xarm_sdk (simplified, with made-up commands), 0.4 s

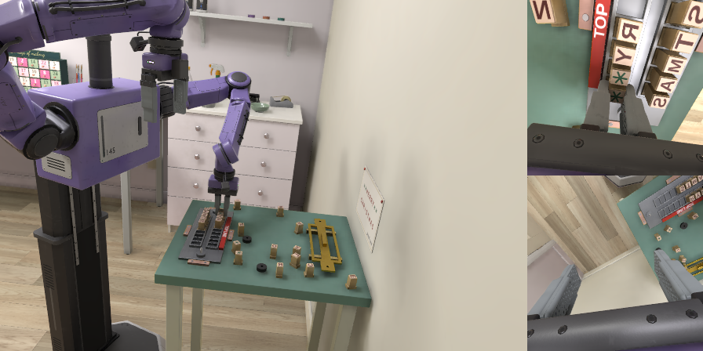R 392 -163 452, 0 0 -100, 0 100 0, 94. L 352 202 39, -1 0 -100, -94 -35 0, 18. Base. Camera 906 -857 666, -34 86 -38, 91 40 10
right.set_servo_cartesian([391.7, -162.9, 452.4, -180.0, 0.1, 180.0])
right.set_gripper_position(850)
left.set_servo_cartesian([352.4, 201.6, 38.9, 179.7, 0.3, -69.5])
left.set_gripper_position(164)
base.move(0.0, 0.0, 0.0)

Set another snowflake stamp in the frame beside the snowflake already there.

right.set_servo_cartesian([391.7, -163.0, 452.4, -180.0, 0.0, 179.9])
left.set_servo_cartesian([352.9, 201.6, 38.2, 179.8, 0.2, -69.5])
left.set_gripper_position(281)
base.move(-0.1, 0.0, 0.0)
